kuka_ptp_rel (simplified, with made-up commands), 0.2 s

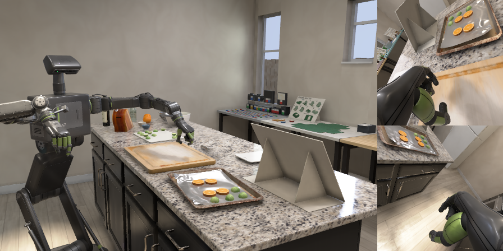R joints 102 75 -89 128 -109 77 -125, 427 -282 171, 0 -1 -100, 100 0 0, 30, tips 15 15 125, 15 78 125, 7 44 74, -9 41 66, -21 39 60. L joints 94 55 -97 78 79 -52 23, 620 347 98, 0 0 -100, -100 9 0, 26, tips 16 -18 107, 17 -75 108, 6 -43 74, -10 -40 66, -22 -39 59. Torso joints 453. Base. Camera 1622 -1097 534, -55 81 -18, 83 56 0

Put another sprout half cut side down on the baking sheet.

R: GRIP(30.1)
L: GRIP(26.3)
SET_base({forward -29.8, left 18.2, turn_left -0.04})
